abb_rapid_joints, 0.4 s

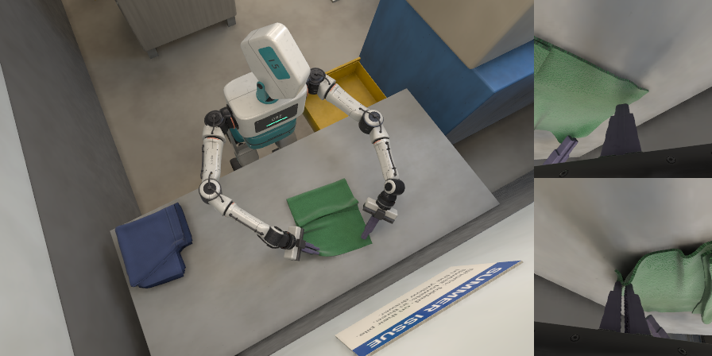R joints 93 30 -97 64 115 -45 151, 699 -90 842, 43 56 -71, -80 60 0, 6. L joints 88 26 -86 45 116 -55 137, 737 132 842, 43 -57 -71, 80 60 0, 0. Torso joints 206. Base. Camera 736 -307 2154, -31 13 -94, 44 90 -2
T_ROB_R: MoveAbsJ [93.0,30.4,-97.2,63.6,114.9,-44.5,150.9], vmax, fine, tool0;
T_ROB_R: g_MoveTo 5.9;
T_ROB_L: MoveAbsJ [88.0,25.5,-86.3,44.6,115.8,-54.7,136.7], vmax, fine, tool0;
T_ROB_L: g_MoveTo 0.0;
Set_torso [206.2];
Set_base [0.0,0.0,0.0];

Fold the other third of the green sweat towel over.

T_ROB_R: MoveAbsJ [93.8,30.4,-97.7,63.7,115.5,-44.8,151.1], vmax, fine, tool0;
T_ROB_R: g_MoveTo 7.3;
T_ROB_L: MoveAbsJ [88.8,25.5,-87.1,44.6,116.6,-55.0,136.9], vmax, fine, tool0;
T_ROB_L: g_MoveTo 0.6;
Set_torso [197.9];
Set_base [-0.2,0.0,0.0];
